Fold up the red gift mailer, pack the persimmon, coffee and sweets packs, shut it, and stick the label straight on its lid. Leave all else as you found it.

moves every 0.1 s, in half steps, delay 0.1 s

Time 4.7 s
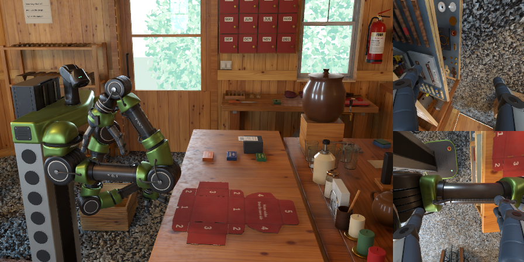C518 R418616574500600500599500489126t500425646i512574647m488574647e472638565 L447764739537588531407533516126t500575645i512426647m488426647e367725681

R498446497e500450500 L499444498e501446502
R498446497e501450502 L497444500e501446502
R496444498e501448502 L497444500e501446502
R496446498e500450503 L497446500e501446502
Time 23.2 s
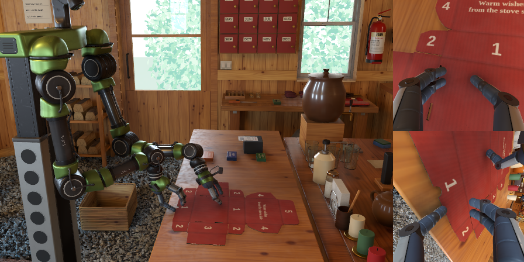C518 R480696619565573479570432478041t500469646i512528647m488528647e382655585 L525699641550585515502517401045t500531645i512470647m488470647e417651682

R518484496t500505500
R518474496t500507500
R518464498502500496500t500510499 Lt500516502
R524458499501496494500t500512498 Lt500517502
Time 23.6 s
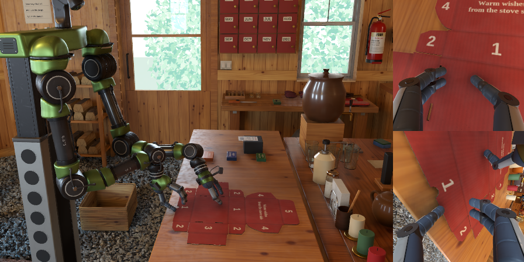C518 R481694619565573479570432479047t500464647i512528647m488528647e383655585 L525699641550585515502517401045t500531645i512470647m488470647e417651682

R530454499501492492500t500514498
R538454498499486490500
R534460496499484492500t500500499
R538464496499482492500t500496500
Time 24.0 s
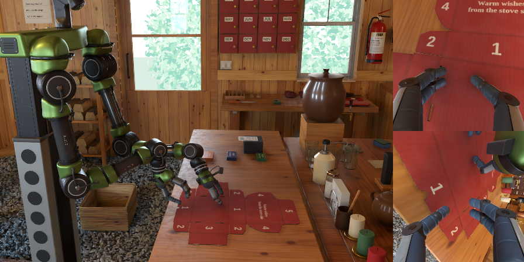C518 R486687619568571481569430481035t500476645i512528647m488528647e385655587 L525698641550585515502517401046t500532645i512470647m488470647e417651682

R542470495499484492500t500495500
R546476495499484492500
R546486493499484492500
R545498487499484492500
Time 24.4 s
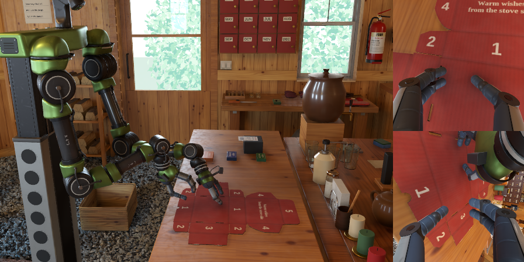C518 R492682619572568488567427488039t500472645i512528647m488528647e388654588 L525698641550585515502517401046t500532645i512470647m488470647e417651682

R540510480499484494500
R541520473499482494500
R543526469499482494500
R543526471499482492500
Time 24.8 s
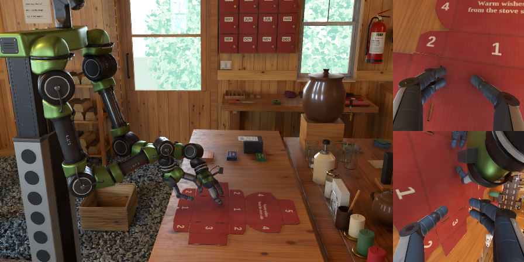C518 R499682616576565494565424495039t500471645i512528647m488528647e391654588 L525698641550585515502516401046t500532645i512470647m488470647e417651682

R542526475499484492500
R532524484499486494500
R525520489500490496500
R515514494
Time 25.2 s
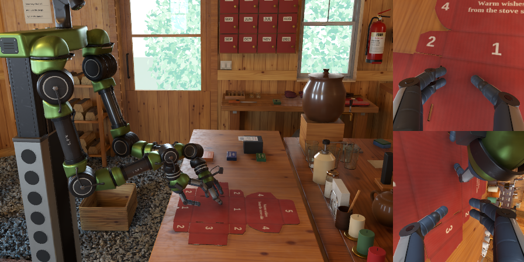C518 R506686613578562501562422501039t500471645i512528647m488528647e392654587 L525698641550585515502517401046t500532645i512470647m488470647e417651682

R506506497
R480482502500510502500
R451452507500524504500t500502500i500497500m500497500
R428430502502536504500t500510500i500489500m500489500
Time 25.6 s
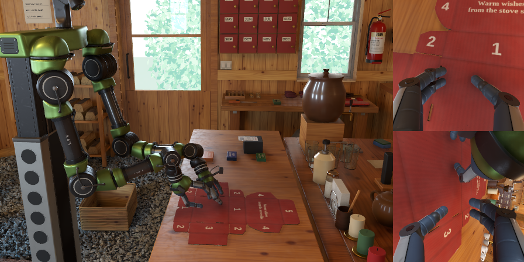C518 R507687612579562502562421502039t500471645i512528647m488528647e392654587 L525698641550585515502517401046t500532645i512470647m488470647e417651682

R422426490504542500500t500511500i500488500m500488500
R431444477514538502500t500511500i500488500m500488500
R444470470527530507500t500503500i500498500m500498500
R456492465540522512500t500510496i500491497m500491497
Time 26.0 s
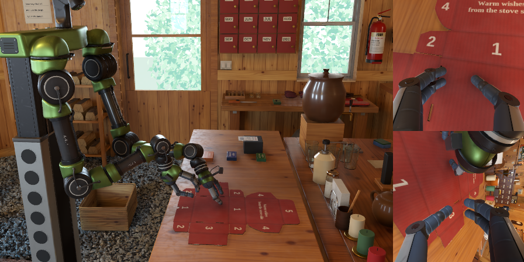C518 R496676612577563488561422487018t500482645i512517647m488517647e387655586 L525698641550585515502516401046t500532645i512470647m488470647e417651682

R462506462544518515500t500504500i500496500m500496500
R463512460546518515500t500503501i500496500m500496500
R466516462546518515500t500500502
R470516465544520515500t500507497i500493497m500493497
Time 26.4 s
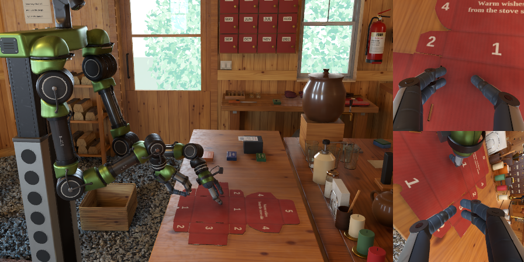C518 R488676606571570494564432463007t500487644i512512646m488512646e382655584 L525698641550585515502517401046t500532645i512470647m488470647e417651682

R479514472542524518500t500501500i500499500m500499500
R485512477540526520500t500506498i500496499m500496499
R490510481539528522500t500509496i500493497m500493497
R490512481539528522500t500497501i500502501m500502501
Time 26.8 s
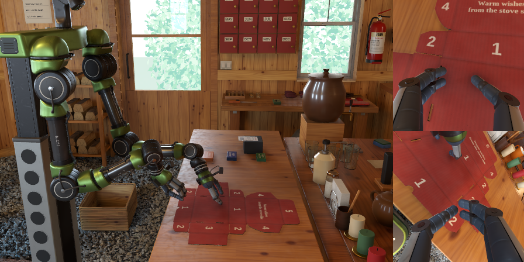C518 R484678602564577503563450441001t500490644i512509645m488509645e378655583 L525698641550585515502517401046t500532645i512470647m488470647e417651682

R490512481536528520500
R490512481538528520500 Lt500516503
R492512481538528520500t500497502
R492514481539528522500
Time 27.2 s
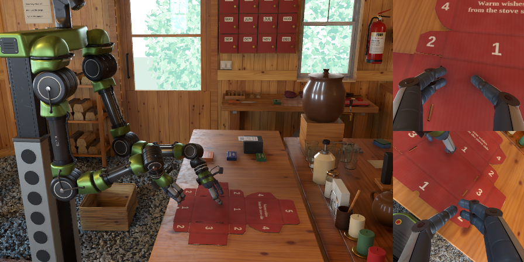C518 R482680599556582511557472423004t500489645i512510646m488510646e379655584 L525698641550585515502517401046t500532645i512470647m488470647e417651682

R492514479536528520500 Lt500516502
R492516479536528520500
R492516479538528520500
R492516479539528522500 Lt500516501
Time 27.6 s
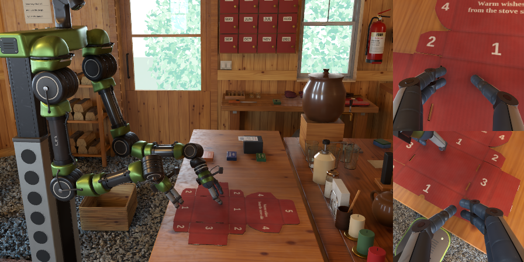C518 R481682596548585521546495411005t500488646i512510646m488510646e379655583 L525698641550585515502516401046t500532646i512470647m488470647e417651682

R492514479539528522500
R492514479536528520500
R492516481536528520500
R492516481538528520500
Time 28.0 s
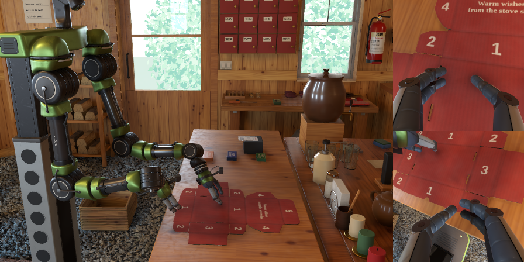C518 R479684594542585532531520407005t500488646i512510646m488510646e380655583 L525698641550585515502516401046t500532646i512470647m488470647e417651682

R492516481538528520500
R492516481538528520500 Lt500516501
R494518481538528520500
R495526476540524516500
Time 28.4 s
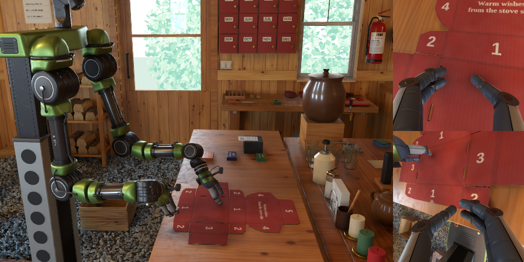C518 R478686591539582543513542410005t500488646i512510646m488510646e379655584 L525698641550585515502516401046t500532646i512470647m488470647e417651682

R499536472542520512500
R506548467545514503500
R512556464546510495500
R513548470536508494500
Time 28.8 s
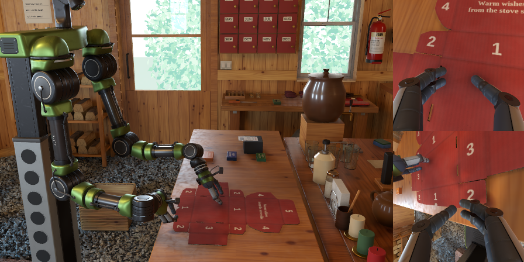C518 R477691588539573557499562422005t500488646i512510646m488510646e380655583 L525698641550585515502516401046t500532645i512470647m488470647e417651682

hold
R503512492
hold
hold
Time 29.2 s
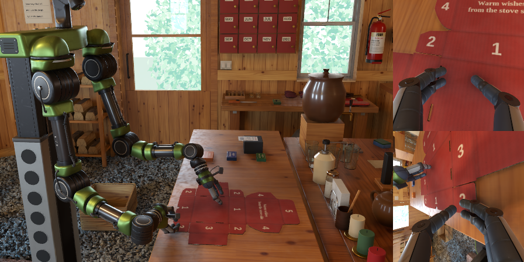C518 R479697584542562566498574432005t500488646i512510646m488510646e384655580 L525699641550585515502517401046t500532645i512470647m488470647e417651682

hold
hold
R500502498502500500500 Lt500515502
R500504498
hold
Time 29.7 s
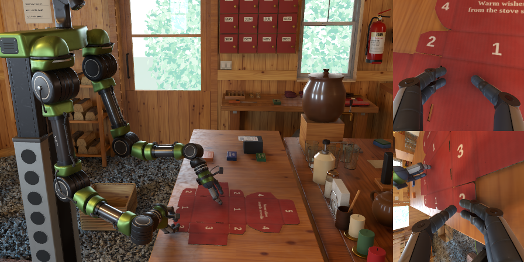C518 R479697584543562566498574432005t500488646i512510646m488510646e384655580 L525699641550585515502517401046t500532645i512470647m488470647e417651682

hold
hold
R490496499487492495500t500494500i500507500m500507500 L476526505
R480492500473484491500t500485500i500515500m500515500 L461524508t500515503
R472488503462478488500t500484500i500517500m500517500 L443524510
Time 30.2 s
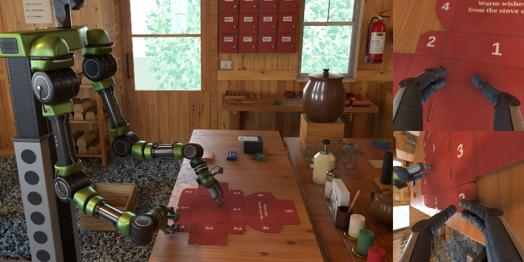C518 R479697584542562566499573432007t500487646i512511646m488511646e384655580 L525698641550585515502517401046t500533645i512470647m488470647e417651683

R466484504460474486500 L433524513
R466484506458474486500 L432528518t500507501
R469486507458474485500 L430528518t500504500
R471488511458474485500 L427528516t500501500
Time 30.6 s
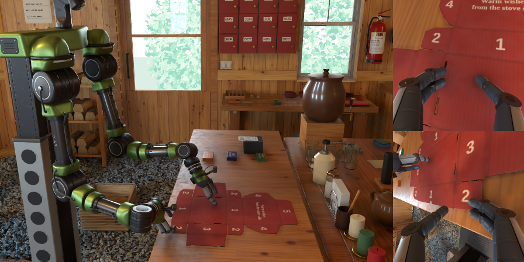C518 R474695585539572557513556419039t500472646i512527646m488527646e380655583 L518698642551585515503516401056t500542647i512470647m488470647e410653685

R471490513460474486500 L429530516t500497500
R474490519460474486500 L447532512t500495500
R476492523458474486500 L469534509t500493500
R481494528458474484500 L483534508t500493500
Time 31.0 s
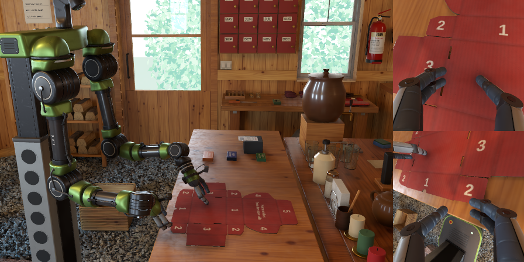C518 R469693587539581544530535411040t500471646i512528646m488528646e376655585 L509698643551585515503515401055t500541647i512470647m488470647e402654688

R483496532458474484500 Lt500493500
R486500538460476486500 Lt500492500
R486500542460476486500 Lt500491500
R487500544458474486500 Lt500491500
